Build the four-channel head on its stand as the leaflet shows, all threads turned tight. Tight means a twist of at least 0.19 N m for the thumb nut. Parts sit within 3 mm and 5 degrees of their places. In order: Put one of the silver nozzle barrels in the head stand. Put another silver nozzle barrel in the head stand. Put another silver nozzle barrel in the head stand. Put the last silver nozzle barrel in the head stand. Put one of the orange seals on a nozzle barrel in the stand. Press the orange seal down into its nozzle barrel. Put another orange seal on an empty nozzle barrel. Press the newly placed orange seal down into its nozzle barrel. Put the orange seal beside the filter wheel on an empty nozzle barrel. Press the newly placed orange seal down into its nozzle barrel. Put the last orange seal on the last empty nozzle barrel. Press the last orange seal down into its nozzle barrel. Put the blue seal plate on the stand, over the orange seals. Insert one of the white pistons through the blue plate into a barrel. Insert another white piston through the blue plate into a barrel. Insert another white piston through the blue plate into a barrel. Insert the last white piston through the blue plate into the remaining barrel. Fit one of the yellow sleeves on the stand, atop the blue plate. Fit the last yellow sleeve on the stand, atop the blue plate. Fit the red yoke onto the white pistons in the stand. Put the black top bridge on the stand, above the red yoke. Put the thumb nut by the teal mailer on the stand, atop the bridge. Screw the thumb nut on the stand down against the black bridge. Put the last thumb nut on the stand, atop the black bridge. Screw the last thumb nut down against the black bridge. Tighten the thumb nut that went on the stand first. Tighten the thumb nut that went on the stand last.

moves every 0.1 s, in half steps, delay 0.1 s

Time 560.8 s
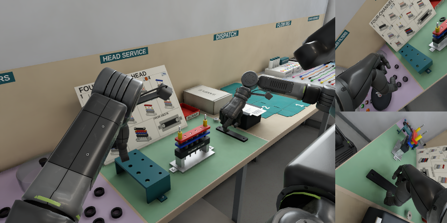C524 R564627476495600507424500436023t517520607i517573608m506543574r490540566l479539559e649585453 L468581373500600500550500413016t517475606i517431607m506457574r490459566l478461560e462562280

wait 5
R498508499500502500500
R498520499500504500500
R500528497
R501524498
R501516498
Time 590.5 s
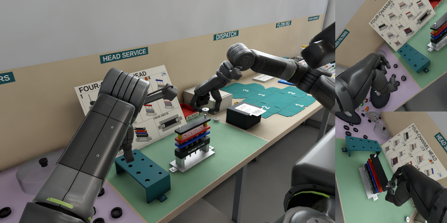C524 R530590444500600500401500517011t517529607i518564608m506545562r490543556l478542551e627566458 L471581372500600500551500414016t517475606i517431607m506457574r490459566l478461560e466562279

hold
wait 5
R501500498498500503500
R501500498496500505500
R503502500496500505500
R503502500
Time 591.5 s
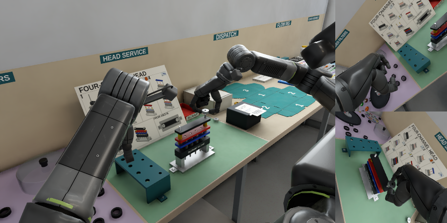C524 R530591444499600499401499517011t517529607i518564608m506545562r490543556l478542551e628567458 L471581372500600500551500414016t517475606i517431607m506457574r490459566l478461560e466562279

R503504500
hold
R502504501
R503504500t501504498
R503504500
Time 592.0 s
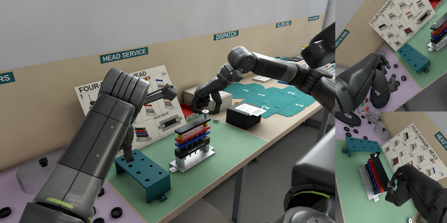C524 R530592444497600498402498517011t517529607i518564608m506545562r490543556l478542551e629568458 L471581372500600500551500414016t517475606i517431607m506457574r490459566l478461560e466562279

hold
hold
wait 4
R503500500498500499500
R503504500
R503508500500500497500
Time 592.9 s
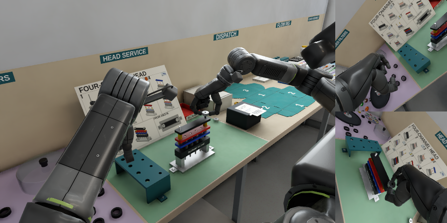C524 R530593444498600498402498517011t517529607i518564608m506545562r490543556l478542551e629568459 L471581372500600500551500414016t517475606i517431607m506457574r490459566l478461560e466562279

R503508500500506497500
R503504500500538497500
R504500498500574500500
R504498498500596500500e465460494
R504498498500596500500
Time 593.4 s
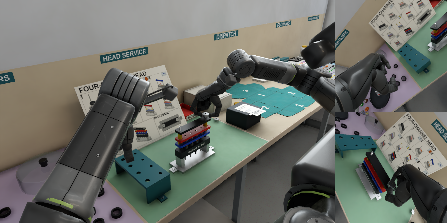C524 R531595444499600497408500540011t517529607i518564608m506545562r490543556l478542551e627567458 L471581372500600500551500414016t517475606i517431607m506457574r490459566l478461560e466562279

R503498500502564501500
R503498500502528501500
hold
hold
hold
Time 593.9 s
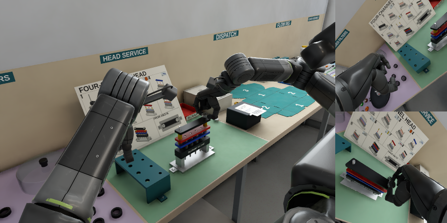C524 R531594444498600499435499576011t517529607i518564608m506545562r490543556l478542551e620562457 L471581372500600500551500414016t517475606i517431607m506457574r490459566l478461560e466562280

Rt500502499i501496498
Rt499500500i500499500
Rt500499500i500501500
Rt500498500i500502500
Rt500497500
Rt500497501i500503500
Rt499491500i499508500m500499504r500498503l501498502
Rt499490501i498513501m500498507r500497504l500499502
Rt497485509i497516509m500499508r500499505l500499504
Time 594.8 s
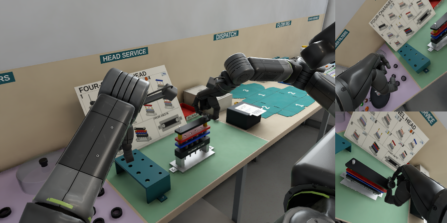C524 R531595444498600499435500576019t517523608i517569608m506545563r490543556l478542551e620562457 L471581372500600500551500414016t517475606i517431607m506457574r490459566l478461560e466562280

Rt498486515i498517517m500499507r500499503l500499503
Rt500487514m500500505l501498505
Rt503493508i501505507r500500502
Rt502498503r500500502l501499504
Rt501500501r500500502l500500502
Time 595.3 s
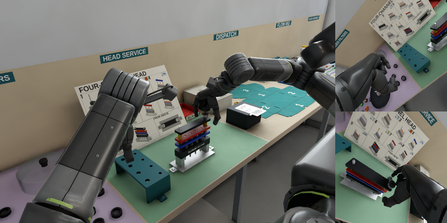C524 R531595444498600499435500576049t516503623i515591625m506543573r490540562l479539557e620562457 L471581372500600500551500414016t517475606i517431607m506457574r490459566l478461560e466562279

Rt500499500i500501500r500500502
Rt499499500r500500502
Rr500500502
Rt499500500
R503494500t499500500
R502484497
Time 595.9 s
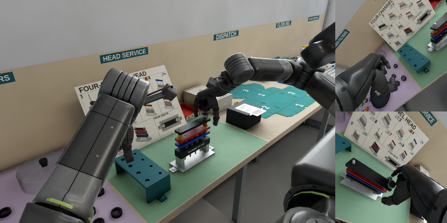C524 R531595444498600499435500576050t516502625i515592625m506543574r490540566l478539559e620562457 L471581372500600500551500414016t517475606i517431607m506457574r490459566l478461560e466562279

R502480494
R504482488
R504488484501502498500
R504492481
R501494481501500498500
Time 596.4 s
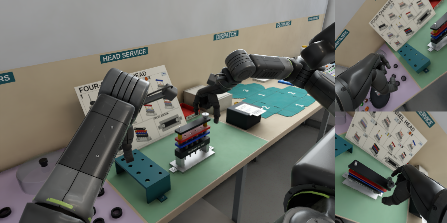C524 R531591442498600499435500576050t515502625i515592625m506543574r490540566l478539559e619560457 L471581372500600500551500414016t517475606i517431607m506457574r490459566l478461560e466562279

R502494480
R502492480501500498500
R504494481501500498500
R503494485
hold
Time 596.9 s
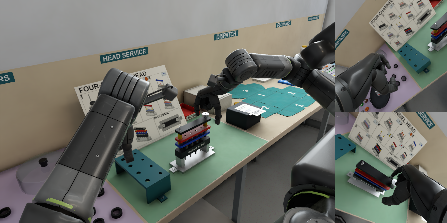C524 R531590438500600500436500576050t515502625i515592625m506543574r490540566l478539559e616558456 L471581372500600500551500414016t517475606i517431607m506457574r490459566l478461560e466562279

hold
hold
R516500494
R529502491
R538502502
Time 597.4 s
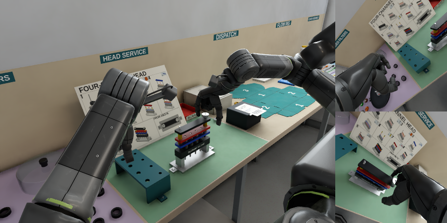C524 R533590436500600500435500576050t515502625i515592625m506543574r490540566l478539559e616558456 L471581372500600500551500414016t517475606i517431607m506457574r490459566l478461560e466562279

R540500519
R547500517i498494501
R551500505i497491501
R532500483i498489501e514494498
R504498471i500492501e488486496
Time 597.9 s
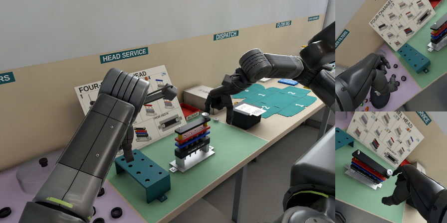C524 R542591438499600500435500576051t515502624i514592625m506543574r490540566l478539559e626560457 L471581372500600500551500414016t517475606i517431607m506457574r490459566l478461560e466562280

R479498465i501500500
R466500468
R457498481i502506500
R455500497i502509500
R476500517i501510499
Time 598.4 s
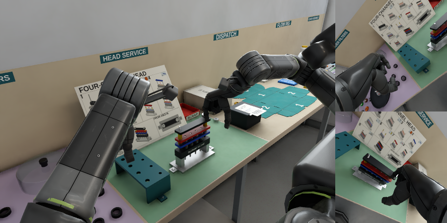C524 R536590431500600500436500576047t515502624i515585626m506543574r490540566l478539559e619557456 L471581372500600500551500414016t517475606i517431607m506457574r490459566l478461560e466562280

R501500530i500504499
R524498535i500499500
R538496530
R548498520i498496501
R551498505i497491501
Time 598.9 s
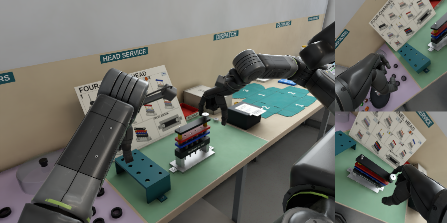C524 R537591438500600500435500576054t515502624i517599624m506543574r490540566l478539559e621559457 L470581372500600500551500414016t517475606i517431607m506457574r490459566l478461560e466562279

R532498483i498489501
R505496469i499492501
R479498465i500499500
R466498468i500502500e453486493
R458500480i503506500e454484492
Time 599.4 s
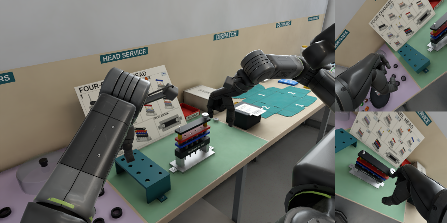C524 R541591433500600500436500577047t515502625i513584626m506543574r490540566l478539559e623558457 L471581372500600500551500414016t517475606i517431607m506457574r490459566l478461560e466562280

R455500497i503509500e460494494
R474500519i502510499e484504498
R501498530e513504502
R525498533i499500500e535508506
R538498530i499498500
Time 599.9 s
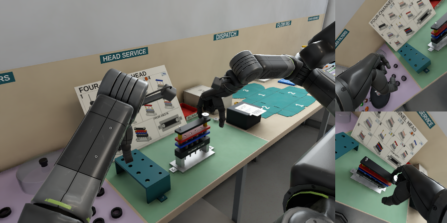C524 R534591435500600500435500576052t515502624i517594625m506543574r490540566l478539559e617557456 L470581372500600500551500414016t517475606i517431607m506457574r490459566l478461560e466562279

R548498520i498495500
R549498503i497491501
R530498482i498490501
R505498469i499493501
R480498466i500499500
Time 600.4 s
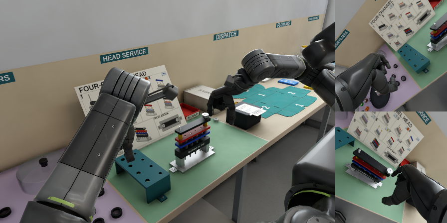C524 R543591437499600500435500576049t515502625i514590625m506543574r490540566l478539559e626559457 L471581372500600500551500414016t517475606i517431607m506457574r490459566l478461560e466562279

R466498468i501502500
R456500478i503505500
R455500497i503509500
R476500517i502510499
R501498530i500505500
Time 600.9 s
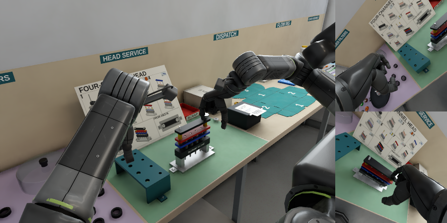C524 R534591432500600500436500576050t515502624i516591626m506543574r490540566l478539559e616557456 L471581372500600500551500414016t517475606i517431607m506457574r490459566l478461560e466562279

R525498533i499500500e538502505
R538498530i499498500
R548498520i498495500
R549498503i497491501
R530498482i498489501
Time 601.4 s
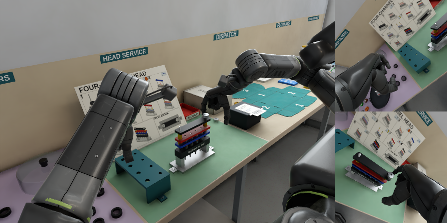C524 R540591439500600500435500576053t515502624i515597624m506543574r490540566l478539559e624559457 L471581372500600500551500414016t517475606i517431607m506457574r490459566l478461560e466562279

R505498469i499492501
R480498466i500499500
R468500469i501503500
R458500480i503506500
R456500496i503509500
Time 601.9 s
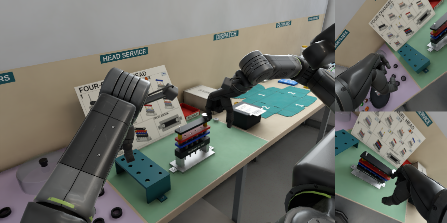C524 R539591432500600500436500577047t515502624i514584626m506543574r490540566l478539559e621557456 L471581372500600500551500414016t517475606i517431607m506457574r490459566l478461560e466562280

R474500516i502510499
R501500530
R524498535i499500500
R538496530i499498500
R546498518i498495501e548498502
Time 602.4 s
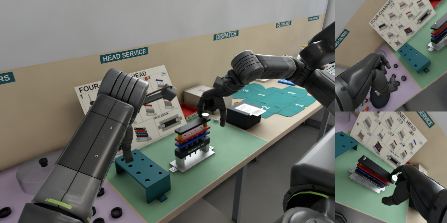C524 R536591436500600500435500576053t515502624i518597625m506543574r490540566l478539559e619558456 L470581372500600500551500414016t517475606i517431607m506457574r490459566l478461560e466562279

R549498503i497491501e545500503
R532498483i498489501e516496499
R505498469i499491501
R480496466i500499500
R466500468i500502500
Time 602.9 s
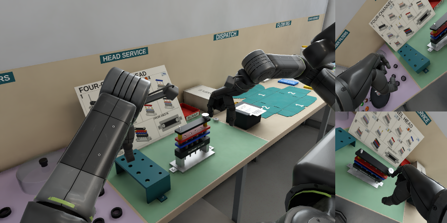C524 R542591435500600500436500577048t515502625i514587626m506543574r490540566l478539559e625558457 L471581372500600500551500414016t517475606i517431607m506457574r490459566l478461560e466562279

R458500480i502506500
R454500496i503509500
R463500520i502510499
R478500534
R493498527i499500500
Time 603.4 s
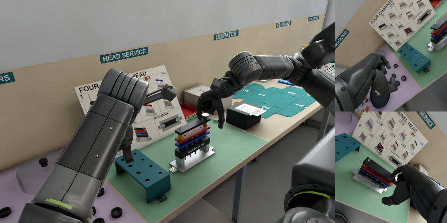C524 R532591434500600500436500576051t515502624i516593625m506543574r490540566l478539559e615557456 L470581372500600500551500414016t517475606i517431607m506457574r490459566l478461560e466562279

hold
Ri499498500
hold
hold
hold
hold
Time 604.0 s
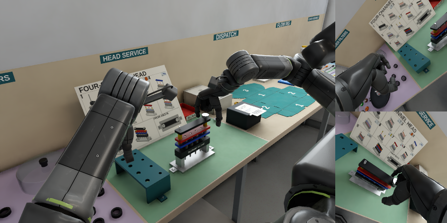C524 R532591436500600500435500576050t515502624i515591625m506543574r490540566l478539559e616558456 L471581372500600500551500414016t517475606i517431607m506457574r490459566l478461560e466562279

R515500496
R528500495
R537500507
R540498519
R547498517i498494501e546502504
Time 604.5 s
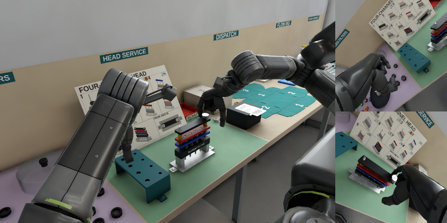C524 R535591436499600500435499576053t515502624i517598624m506543574r490540566l478539559e619559457 L470581372500600500551500414016t517475606i517431607m506457574r490459566l478461560e466562279

R549498503i497491502e543496502
R532498483i499489502
R504498471i500493501
R480498466i501500500
R466500468
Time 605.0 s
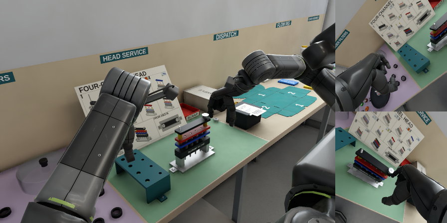C524 R542591435500600500436500577049t515502625i513588626m506543574r490540566l478539559e626558457 L471581372500600500551500414016t517475606i517431607m506457574r490459566l478461560e466562280

R455498477i503504500
R441498482i504504500
R437500499i504506499
R440500509i505510499
R460502508i504517498
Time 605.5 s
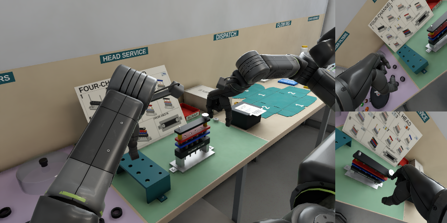C524 R540591436502600502441499581043t515502624i513576626m507543574r490540566l478539559e617556456 L474580373499600500551501414016t517475606i517431607m506457574r490459566l478461560e466563280

R482502502i504525498
R517504517i504536499
R553506533i503537497
R563504516i500526495
R551500485i496508497e527492500
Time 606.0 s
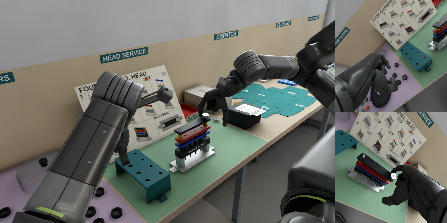C524 R539592437500600501435500576057t515502625i522606623m506543574r490540566l478539559e622559457 L469581371501600500551500414016t517475606i517431607m506457574r490459566l478461560e466562279

R510496465i496499500
R472494470i497493502
R446498476i498489503
R438498477i504486505
R444500492i506482506
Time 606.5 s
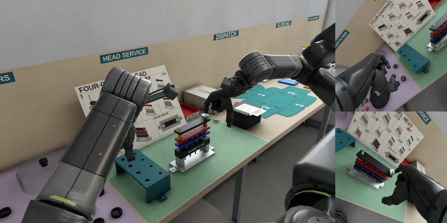C524 R539591434499600500438499578061t515502625i510612619m506543574r490540566l478539559e622557456 L471581373500600500551500414016t517475606i517431607m506457574r490459566l478461560e466562280

R467502518i506476507
R502498528i501489502
R531498522i499497500
R552498520
R560500519
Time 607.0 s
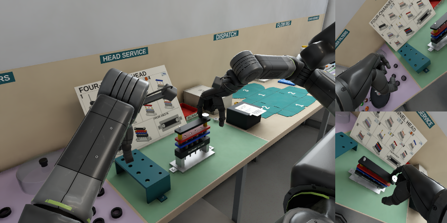C524 R535591436499600500435500576052t515502624i518595625m506543574r490540566l478539559e619558456 L471581372500600500551500414016t517475606i517431607m506457574r490459566l478461560e466562279

R557498497
R541498468i499490501e518490498
R503496465i500497500
R470498476i500501500
R450500484
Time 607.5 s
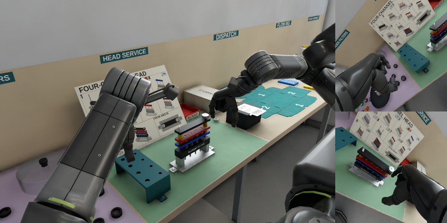C524 R543591434499600500435499576049t515502624i515589625m506543574r490540566l478539559e626558457 L471581372500600500551500414016t517475606i517431607m506457574r490459566l478461560e466562279

R444500485
R453502508i501509500
R465502534i501511499
R484500533
hold
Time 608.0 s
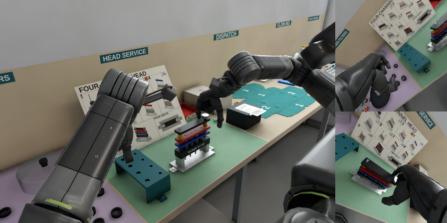C524 R532591435500600500436500576051t515502624i515593625m506543574r490540566l478539559e616557456 L470581372500600500551500414016t517475606i517431607m506457574r490459566l478461560e466562280

R503496502i500499500
Ri500497501
hold
hold
hold
Rt500501500i499499500
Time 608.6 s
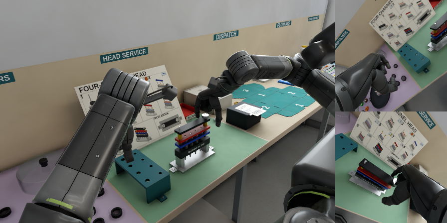C524 R531591436500600500435500576050t515502624i516592626m506543574r490540566l478539559e616558456 L471581372500600500551500414016t517475606i517431607m506457574r490459566l478461560e466562279

Rt500505496i499493492
Rt501510489i500490486
Rt501512483i501489483
Rt501509486i502491489
Rt500506494i500498498
Rt499501500i500499499r500500499
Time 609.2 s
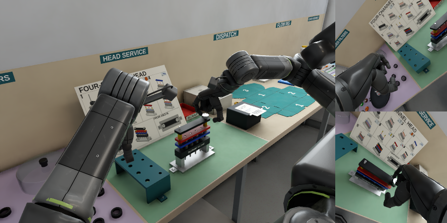C524 R531591436500600500435500576030t516515609i516577609m506543574r490540566l478539559e616558456 L471581372500600500551500414016t517475606i517431607m506457574r490459566l478461560e466562279

Rt500500499i500497499r500500501
Rt500502498i500498498
Ri501497499r500500501
Rt500504499i500498500
Rt500501499i500498499r500500499
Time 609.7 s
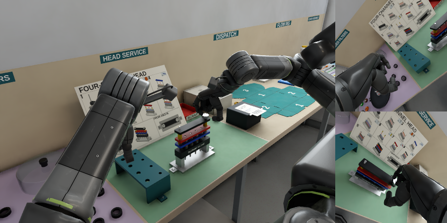C524 R531591436500600500435500576025t516519607i516574608m506543574r490540566l478539559e616558456 L471581372500600500551500414016t517475606i517431607m506457574r490459566l478461560e466562279

Rt501501500i500499500
Ri500499500
Rt500502500i500496500m500500499r500500498l501500499
Rt500499500i500499500m500500501r500500501l501500500
R503496500t500501500i500501500r500500501
R504478501l500500501
R507464510t500501500
